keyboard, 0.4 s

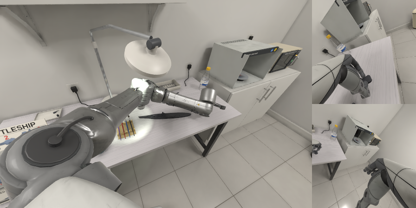R 558 271 196, 0 100 0, 57 0 82, 104, tips 9 -10 133, 25 112 135, 7 113 135, -11 113 131. L 335 571 561, 0 100 1, -52 0 -85, 4, tips 17 -37 122, 18 -66 123, 7 -48 74, -11 -45 66. Base. Head 34 41. Camera 627, 0 66 75, 100 0 0

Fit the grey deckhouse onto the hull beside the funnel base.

L> a62 r37 w55 e19 x4
